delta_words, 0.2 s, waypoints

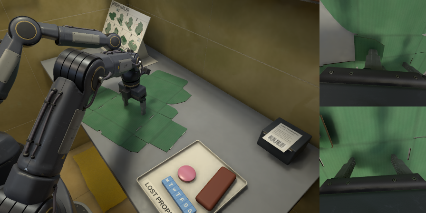R -117 608 714, 0 100 1, 80 0 -60, 90. L -152 590 834, 26 94 -20, 75 -33 -57, 0. Base. Camera 623, -1 65 76, 100 1 0

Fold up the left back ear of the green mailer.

R down 16 near 1 tipaway 0 open 1 L left 15 up 39 away 11 tipaway 3 tipleft 5 B500500500
